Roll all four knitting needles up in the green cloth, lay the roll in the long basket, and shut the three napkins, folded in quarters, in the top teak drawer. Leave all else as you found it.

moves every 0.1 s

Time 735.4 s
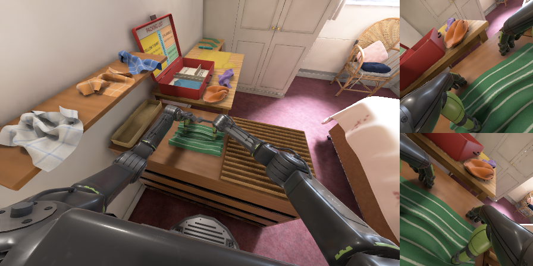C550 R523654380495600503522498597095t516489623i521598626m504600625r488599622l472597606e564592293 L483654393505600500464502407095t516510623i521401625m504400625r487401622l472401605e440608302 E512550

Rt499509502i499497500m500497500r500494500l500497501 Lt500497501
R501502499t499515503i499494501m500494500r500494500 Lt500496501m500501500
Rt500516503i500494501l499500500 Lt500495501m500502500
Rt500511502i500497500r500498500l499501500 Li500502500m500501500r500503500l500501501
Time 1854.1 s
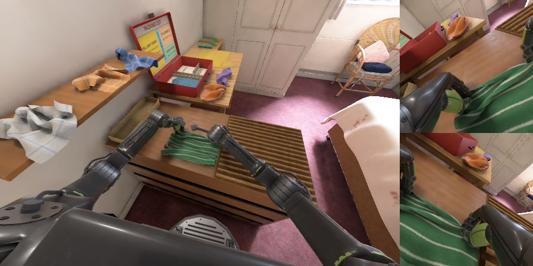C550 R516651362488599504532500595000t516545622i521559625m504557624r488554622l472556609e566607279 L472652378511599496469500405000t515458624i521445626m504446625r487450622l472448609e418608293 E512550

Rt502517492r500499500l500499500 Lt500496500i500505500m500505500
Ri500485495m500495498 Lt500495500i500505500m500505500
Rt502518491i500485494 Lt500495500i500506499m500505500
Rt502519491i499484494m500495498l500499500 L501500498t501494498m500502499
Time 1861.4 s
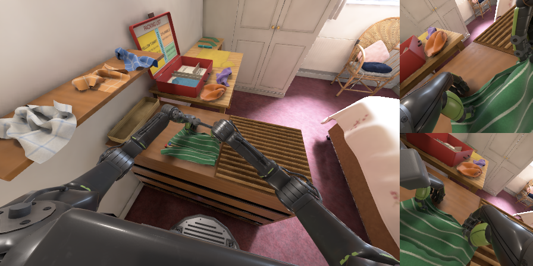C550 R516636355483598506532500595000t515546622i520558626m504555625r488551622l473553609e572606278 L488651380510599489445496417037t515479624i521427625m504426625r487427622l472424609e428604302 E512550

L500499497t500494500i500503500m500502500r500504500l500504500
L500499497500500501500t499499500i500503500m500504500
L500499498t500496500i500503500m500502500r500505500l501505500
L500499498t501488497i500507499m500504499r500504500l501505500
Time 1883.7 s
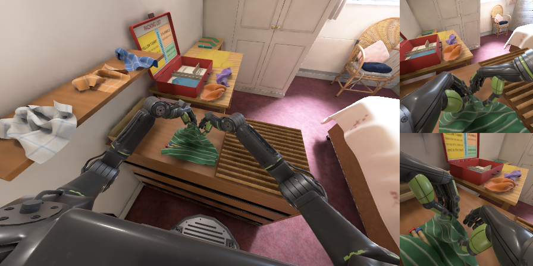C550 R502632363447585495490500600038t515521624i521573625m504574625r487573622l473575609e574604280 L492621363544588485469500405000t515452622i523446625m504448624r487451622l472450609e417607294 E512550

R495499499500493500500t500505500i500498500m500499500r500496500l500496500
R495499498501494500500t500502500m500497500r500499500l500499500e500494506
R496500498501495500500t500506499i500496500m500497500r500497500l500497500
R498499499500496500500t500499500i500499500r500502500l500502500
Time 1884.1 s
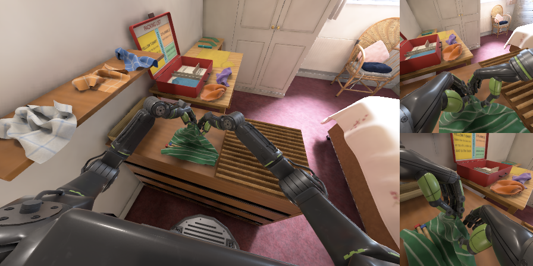C550 R499632363448585491482499598031t515525624i521570625m504572625r487569622l473572609e574602282 L492621363544588485469500405000t515452622i523446625m504448624r487451622l472450609e417607294 E512550

R498499499i500501500
R500499499500499500500
hold
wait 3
Rr500496500l500496500
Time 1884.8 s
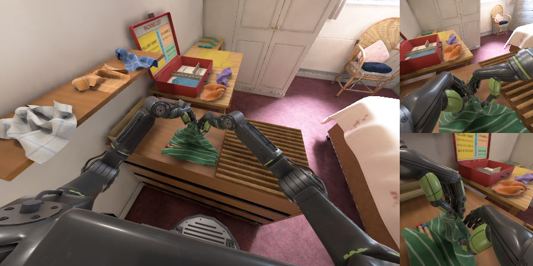C550 R499632363448585490480500598034t515523624i521572625m504571625r487572622l473574609e574601282 L492621363544588485469500405000t515452622i523446625m504448624r487451622l472450609e417607294 E512550

Rt500507499i500496500m500498500r500494500l500494500
R500499499t500502500i500497500m500497500r500498500l500498500
Rt501509498i500495499r500497500l500497500
Rt500501501i500497500m500497500r500499500l500499500
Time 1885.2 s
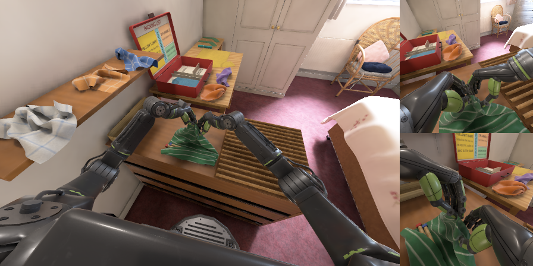C550 R499632363448585490480500598027t515526624i521568625m504569625r487568622l473570609e573601282 L492621363544588485469500405000t515452622i523446625m504448624r487451622l472450609e417607294 E512550

Rt500505499i500497499m500499499r500496500l500496500
Rt499498501i500500501m500498500r500501500l499500500
Rt500506499i500497500m500498500r500496500l500496500
Rt500500501i500498501m500497501r500499500l500499500
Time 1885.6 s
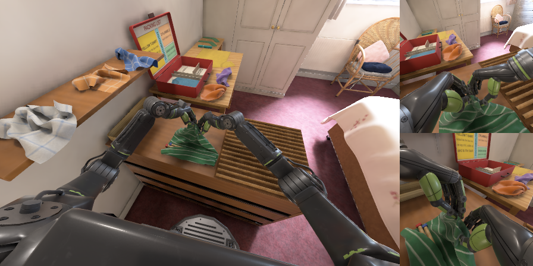C550 R499632363448585490480500598018t515532624i521564625m504566625r487564622l473566609e573601282 L492621363544588485469500405000t515452622i523446625m504448624r487451622l472450609e417607294 E512550

Rt500503499i500497499m500499500r500496500l500496500
Rt501512497i499493498m500497499r500496500l500496500
Rt502517494i499491497m500495498
Rt502516495i500492498
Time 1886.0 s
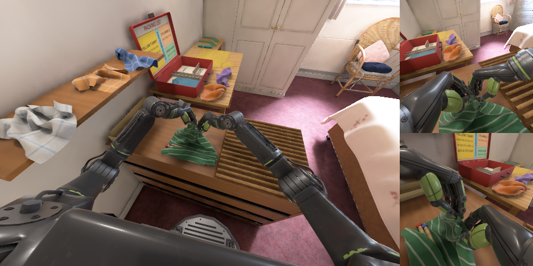C550 R499632363448585490480500598001t516543620i520557623m504561624r487560622l473562609e573601282 L492621363544588485469500405000t515452622i523446625m504448624r487451622l472450609e417607294 E512550

Rt502514494i500492497m500495498r500498500l500499500
Rt502513494i500491497m500496499l500498500
R500499499t502514494i499489496m500496499r500498500
Rr500498500l500498500
Rt502514494i499488496m500497500l500498500
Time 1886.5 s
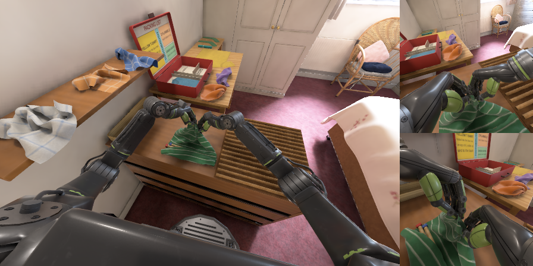C550 R499632363448585490480500598000t516546620i521559624m504557623r487557622l473559609e573601282 L492621363544588485469500405000t515452622i523446625m504448624r487451622l472450609e417607294 E512550

Ri500487496r500498500l500498500
Rt502514493i500486495m500497499
Rt503515493i499485495m500497499r500498500l500498500
Rm500497499
hold
Rt503516493m501496499r500498500l500499500
Ri499485494l500499500
Rt503517492i499484494l500499500
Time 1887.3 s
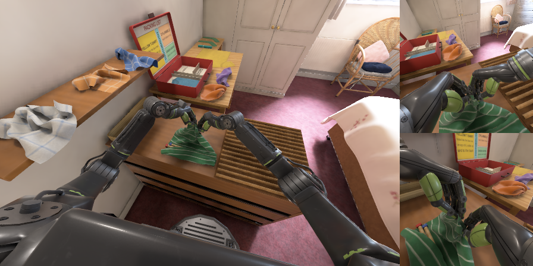C550 R499632363448585490480500598000t515547621i521559625m504556624r487553622l473556609e573601282 L492621363544588485469500405000t515452622i523446625m504448624r487451622l472450609e417607294 E512550

Rm500495498l500499500
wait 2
R502497498500502500500i499483494r500499500l500499500
R503495497500504499500
R504494496500506498500
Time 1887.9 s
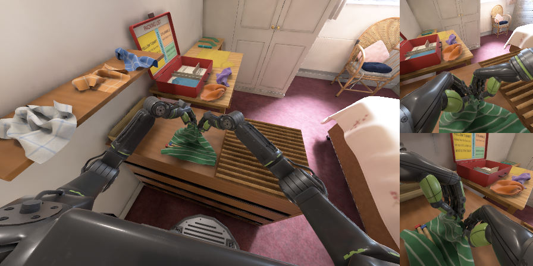C550 R499631363448585491483500599000t515547621i521558626m504555624r487552622l473554609e574601282 L492621363544588485469500405000t515452622i523446625m504448624r487451622l472450609e417607294 E512550

R505494496500507498500t503518491i499483493m500495498
R505493496500508498500
R505493495500509497500
R505493495500509497500l500499500
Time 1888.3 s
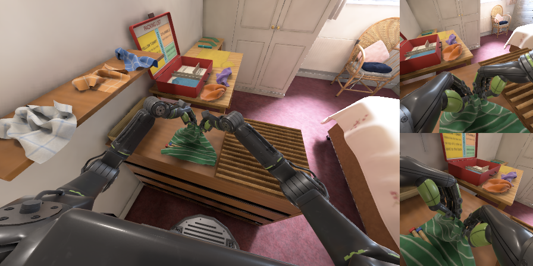C550 R502629361452587498497500600000t515547621i521558626m504554624r487552622l473554609e575603280 L492621363544588485469500405000t515452622i523446625m504448624r487451622l472450609e417607294 E512550

R505493495500508497500r500499500
R505493496500507497500
R504494496500507497500
R503495496501506498500
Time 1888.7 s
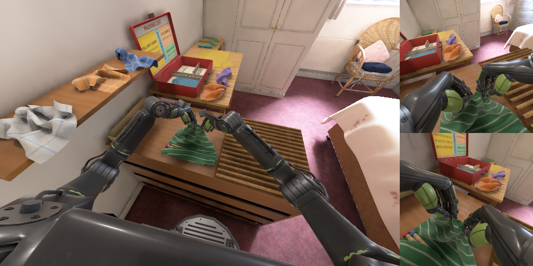C550 R504627360456589504508500600000t515547621i521558626m504554624r487551622l473553609e575603280 L492621363544588485469500405000t515452622i523446625m504448624r487451622l472450609e417607294 E512550

R503496497501504499500
hold
R501498499500501500500 L501499499
hold
hold
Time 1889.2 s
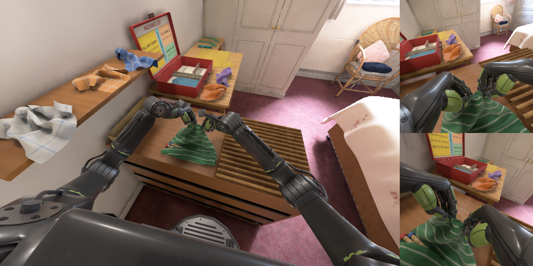C550 R504626360456590505511500599000t515547621i521558626m504554624r487551622l473553609e575604279 L492621363544588485469500405000t515452622i523446625m504448624r487451622l472450609e417607294 E512550

hold
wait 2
Lt503482491
Lt501491496i497508497m501502499r500497500l500497500
Lt500504501i498501499m500497500r500493500l500494500
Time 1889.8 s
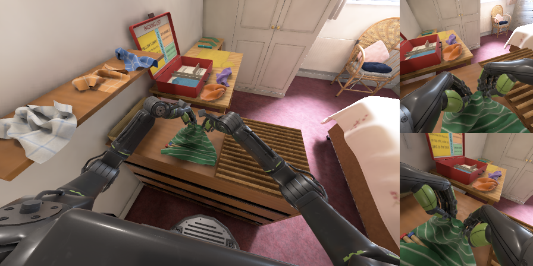C550 R504626360456590505511500599000t515547621i521558626m504554624r487551622l473553609e575604279 L492621363544588485469500405000t515453622i522446625m504447624r487449622l472448609e417607294 E512550

L500498499t500511503i498497500m500495501r500492500l501494500
Lt500512503m500495501l500494500
Lt501510502i499498500l500496500
Lt500506500i500497500m500497500r500496500l500495500
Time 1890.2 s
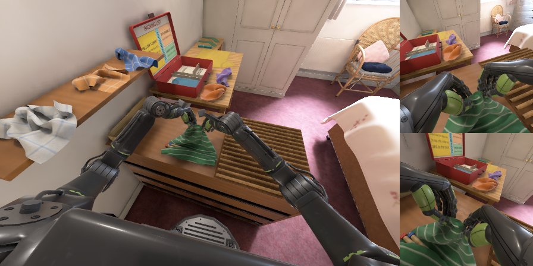C550 R504626360456590505511500599000t515547621i521558626m504554624r487551622l473553609e575604279 L492621363544588485469500405008t515465625i521443625m504442625r487442622l472441609e417607294 E512550

Lt500502500r500497500
hold
hold
Lt500503500i500497500m500497500r500497500l500497500
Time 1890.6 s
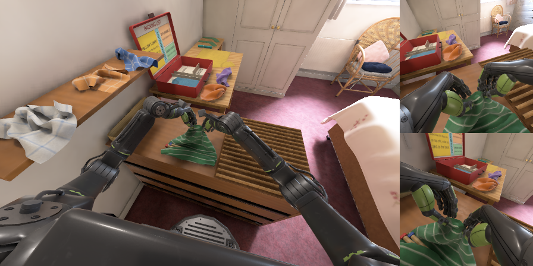C550 R504626360456590505511500599000t515547621i521558626m504554624r487551622l473553609e575604279 L492621363544588485469500405011t515466625i521440625m504440625r487440622l472438609e417607294 E512550

L500498499
L499498500t500505500i500495500m500495500r500495500l500495500
L499498500
L499498500t500504500i500496500m500496500r500496500l500496500
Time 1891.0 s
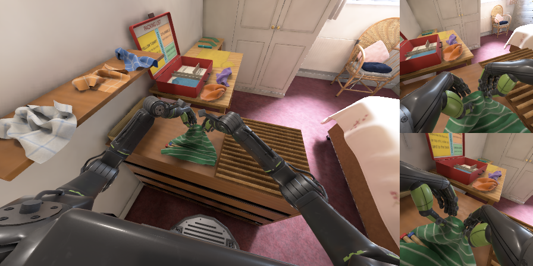C550 R504626360456590505511500599000t515547621i521558626m504554624r487551622l473553609e575604279 L491620364544588485469500405021t515471625i521435625m504435625r487434622l472432609e417607294 E512550

R501498499 L498497500501501500500
R502498499500500499500 L497497501501503500500t500503500i500497500m500497500r500497500l500497500
R504497499500501499500 L496497503501505501500
R505497499500501499500 L495497505501506502500t500503500i500497500m500497500r500497500l500497500
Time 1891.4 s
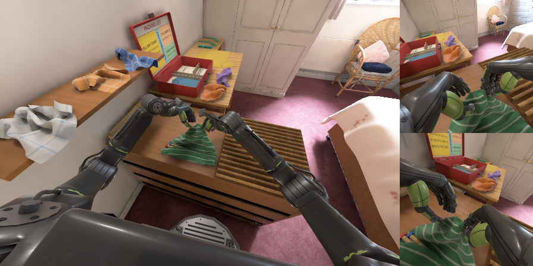C550 R505625360457590506512500599000t515547621i521558626m504554624r487551622l473553609e575604280 L489620365543589484464501407028t515475625i521432625m504431625r487431622l472429609e416606295 E512550

R505496499500502499500 L494497506501507502500
R506495499500502498500 L493497507501508502500t500503500i500497500m500497500r500497500l500497500
R506495498499502498500 L493496507501509503500
R507496498 L493496507501509503500t500503500i500497500m500497500r500497500l500497500
